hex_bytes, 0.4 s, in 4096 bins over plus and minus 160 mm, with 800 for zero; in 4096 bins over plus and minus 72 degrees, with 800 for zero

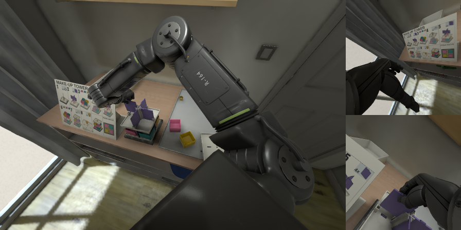R -235 408 447, -4 97 22, 27 -21 94, 0, tips 13 35 104, 20 45 105, 5 44 105, -9 36 47, -18 35 43. L -484 278 115, 0 100 0, 61 0 -79, 81, tips 13 10 103, 18 -89 104, 3 -90 105, -11 -90 102, -24 -88 86. Base. Head -38 49. Camera 645, 0 75 66, 100 0 0

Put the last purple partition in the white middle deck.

7F37E8880800800800FE8800800800800800800800800800800800800800800800800800800800800800000800800800800800800800800800800800800800800800800800800800800
